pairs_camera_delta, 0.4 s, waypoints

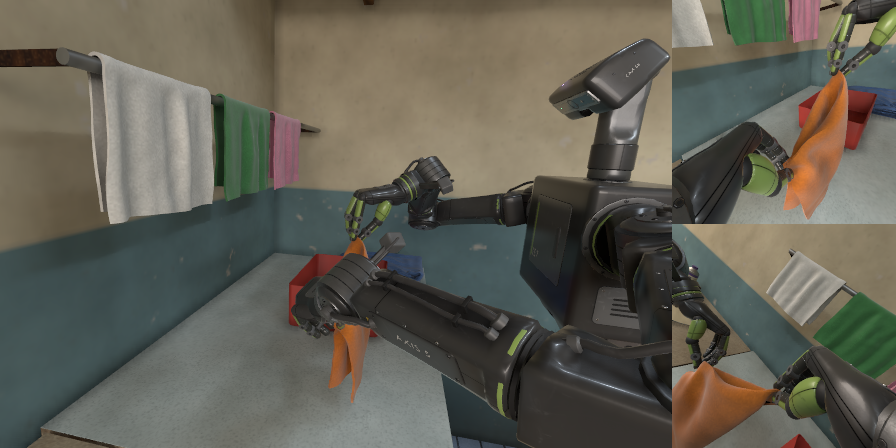R 43 24 715, -44 89 6, -85 -40 -33, 0, tips 17 37 125, 22 52 126, 3 47 126, -13 47 121, -28 49 109. L 1 168 587, 24 71 66, 71 34 -62, 2, tips 14 -38 124, 17 -58 125, 5 -52 126, -12 -48 121, -28 -49 109. Base. Camera 487, 4 -98 -21

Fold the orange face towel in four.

R: position x=-2 y=+6 z=+6 rotation rx=-1.3 ry=+6.5 rz=+1.2 thumb thumb_x=+3 thumb_y=+37 thumb_z=-19 index index_x=-3 index_y=-24 index_z=-11 middle middle_x=+2 middle_y=-11 middle_z=-7 ring ring_x=+0 ring_y=+0 ring_z=+0 little little_x=+0 little_y=+0 little_z=+0 | L: position x=-4 y=-26 z=-23 rotation rx=-2.2 ry=-10.2 rz=+4.8 grip=-1 thumb thumb_x=+7 thumb_y=-34 thumb_z=-18 index index_x=+3 index_y=+21 index_z=-9 middle middle_x=+0 middle_y=+11 middle_z=-6 ring ring_x=+0 ring_y=-1 ring_z=+0 little little_x=+0 little_y=+0 little_z=+0 | base forward=+0 left=+0 turn_left=+0.0
